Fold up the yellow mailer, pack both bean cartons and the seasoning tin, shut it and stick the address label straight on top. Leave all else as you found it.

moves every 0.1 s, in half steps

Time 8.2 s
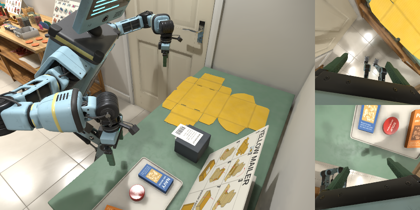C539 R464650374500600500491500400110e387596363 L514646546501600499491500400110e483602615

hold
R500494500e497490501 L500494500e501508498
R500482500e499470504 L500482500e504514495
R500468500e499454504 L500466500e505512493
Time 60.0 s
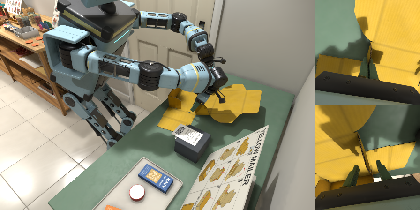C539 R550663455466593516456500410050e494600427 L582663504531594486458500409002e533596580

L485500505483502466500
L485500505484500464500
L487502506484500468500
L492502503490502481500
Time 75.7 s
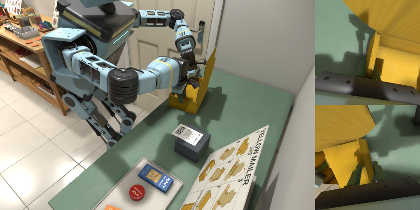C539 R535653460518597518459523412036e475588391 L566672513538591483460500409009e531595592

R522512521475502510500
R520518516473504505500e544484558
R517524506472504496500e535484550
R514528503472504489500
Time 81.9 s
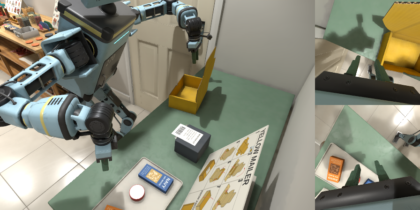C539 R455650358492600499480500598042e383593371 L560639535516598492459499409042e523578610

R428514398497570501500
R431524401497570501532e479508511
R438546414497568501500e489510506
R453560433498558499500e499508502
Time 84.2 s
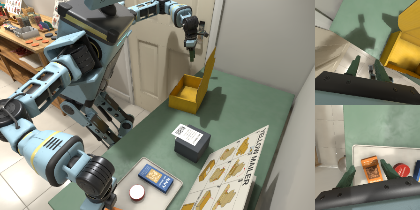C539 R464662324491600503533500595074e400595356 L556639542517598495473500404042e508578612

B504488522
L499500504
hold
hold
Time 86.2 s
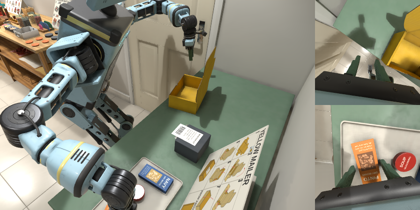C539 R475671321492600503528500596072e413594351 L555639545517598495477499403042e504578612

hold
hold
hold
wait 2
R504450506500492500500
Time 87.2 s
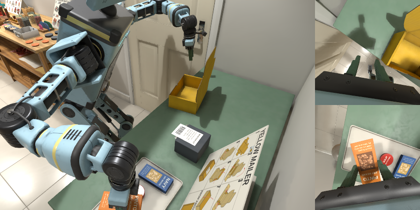C539 R478649329492600500502500600057e409594352 L555639545517598495477499403042e504578612

R543462600502438501500
R547484612502440501500
R550494615502440501500
R549500617502440501500
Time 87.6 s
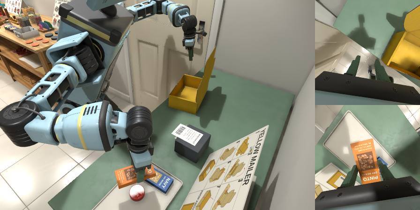C539 R488644352492600496457500590057e415591351 L555639545517598495477499403042e504578612

R548500615502442501500
R548498615503442499500
R549498617503442499500
R549500617502442501500e595474504 Le502500501
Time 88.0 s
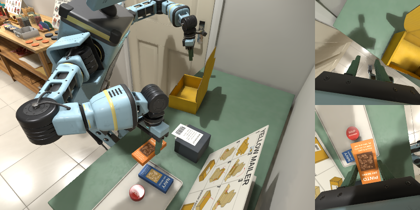C539 R498644377495600493423500563057e430587349 L555639545517598495477500403042e504578612

R548498615500442500500e603470509
R549498613501442498500e608466520
R548500615502442501500
R549498617502442501500
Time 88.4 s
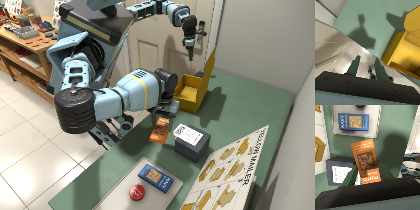C539 R508644402498600491403500524057e454580354 L555639545517598495477499403042e504578612

R548498617502442501500
R548498615503442499500e608478560
R548500615503442499500
R548498615503442499500
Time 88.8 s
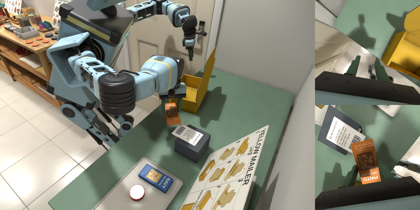C539 R519644427502600491402500480057e478576367 L555640545517598495477500403042e504578612

R548498615500444500500
R548500615500444500500e583492592
R548500615502442501500e572496592
R550500615503442499500e563504593
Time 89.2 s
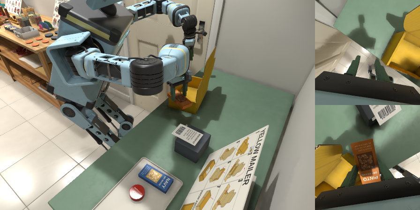C539 R529643452505600492420499441057e496575387 L555639545517598495477499403042e504577612

R549504613503442499500e557508599
R551498614501442498500
R546500605501446498500
R527502564500466500500
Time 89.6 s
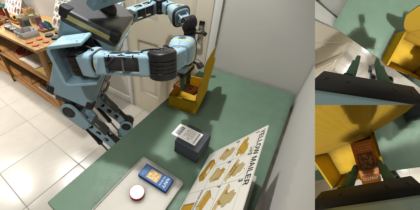C539 R539644477507600495452499412057e507577408 L555639545517598495477499403042e504578612

R511498521
hold
hold
R501500498
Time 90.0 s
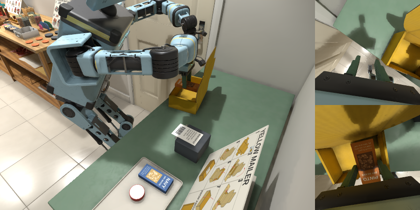C539 R540644479508600496456500410057e508578411 L555639545517598495477499403042e504578612

hold
hold
hold
R499500497
hold
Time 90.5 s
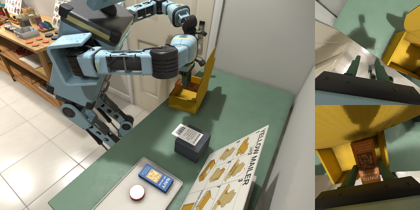C539 R540644479508600496456499410057e508578411 L555639545517598495477499403042e504578612

hold
hold
R505540491
R510580485
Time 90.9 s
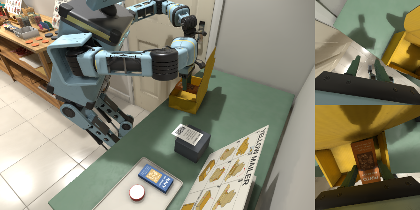C539 R541650478507600495456499410057e508579410 L555639545517598495477499403042e504578612

R507600488
R504596495
R498582499
R500562500501500498517
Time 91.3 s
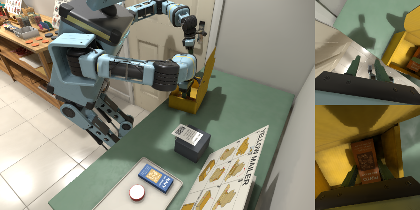C539 R542669477507600496456499410057e509591411 L555639545517598495477499403042e504578612

R500534500
hold
hold
R501500498
hold
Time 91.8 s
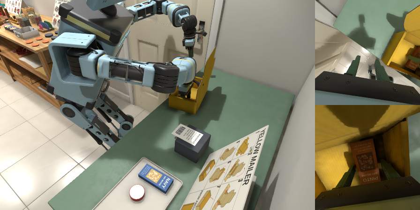C539 R542672477508600496456500410074e509594412 L555639545517598495477499403042e504578612

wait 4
R501500503
hold
R499500502
hold
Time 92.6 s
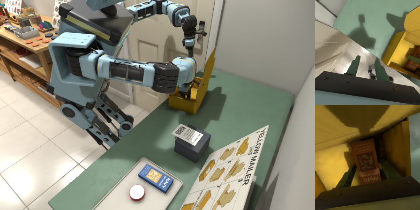C539 R542672477508600496456500410074e509594412 L555639545517598495477499403042e504578612

hold
R497448501500498500500e500464494
R493396502e499434487
R489378496500498500500e493430478
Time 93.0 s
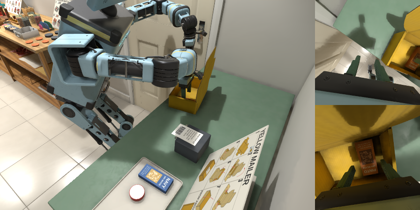C539 R541658477508600496457500410074e509587410 L555640545517598495477499403042e504578612

R484394481e486438469
R473430442
R462468404
R456490385499504502500
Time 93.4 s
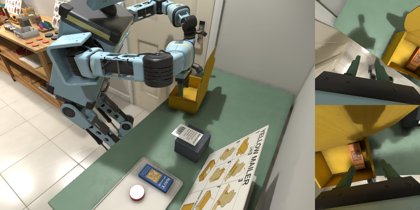C539 R534645462508600496457500410074e503577397 L555640545517598495477499403042e504578612

R456490385
R455494387499504502500
R457496383499504502500e417500402
R459498382500506500500e411500413
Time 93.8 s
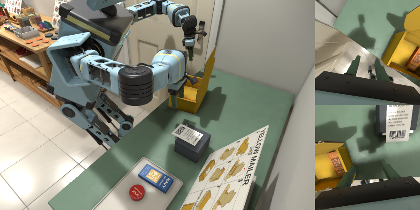C539 R525644437508600496454500411074e487577375 L555640545517598495477499403042e504578612

R459500384e403506418
R459500382499504502500e397512427
R461502384499504502500e394516436
R461502383497504501500e390518445
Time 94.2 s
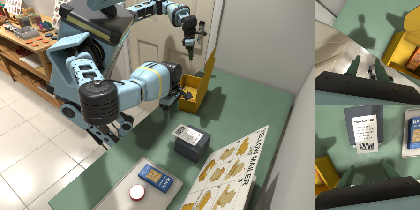C539 R516644412508600496452501413074e464579358 L555639545517598495477499403042e504578612

R461502383497504501500
R461502384499504502500
R461502384500506500500
R459502384
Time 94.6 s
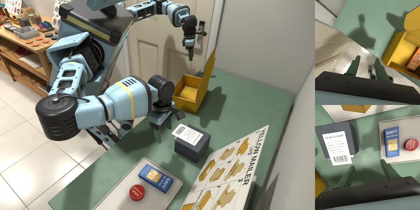C539 R508644387508600496449501414074e440585350 L555639545517598495477499403042e504578612

R460506386499504502500
R463528394499506502500
R468552404
R475574426497504501500
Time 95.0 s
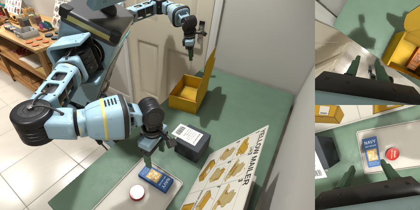C539 R501652365507600496446500416074e423589350 L555639545517598495477499403042e504578612

R482580452498504499500
R491554477
R498518493
hold
hold
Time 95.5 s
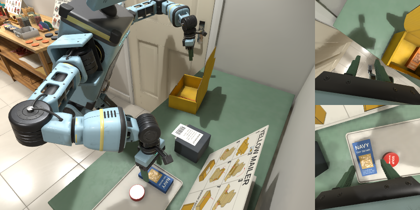C539 R499661360508600495445500417074e421590350 L555639545517598495477499403042e504578612

hold
R509522499
R518544498
R513548499
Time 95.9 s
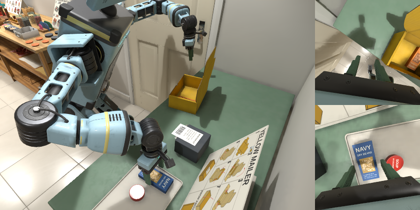C539 R502667360507600495445500417074e424590350 L555639545517598495477499403042e504578612

R505538498
R500520500
R500506500
hold
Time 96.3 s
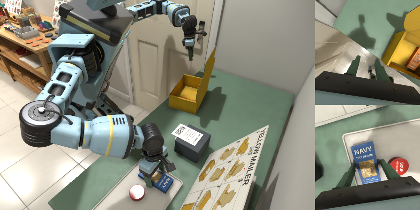C539 R502671360508600495445500417074e426590349 L555639545517598495477499403042e504578612

R500500500500498500470
hold
R500500500500500500500
hold
hold
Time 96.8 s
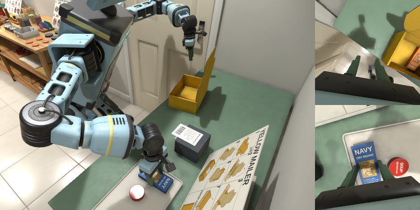C539 R502671360507600495445500416057e426590349 L555639545517598495477499403042e504578612

hold
R503444508
R505392521
R509378544500498500500
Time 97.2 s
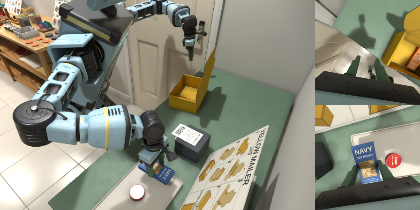C539 R502657363508600495445500416057e424590350 L555639545517598495477499403042e504578612

R515396568500496500500
R521432596499494502500
R525466619
R527486630500496500500
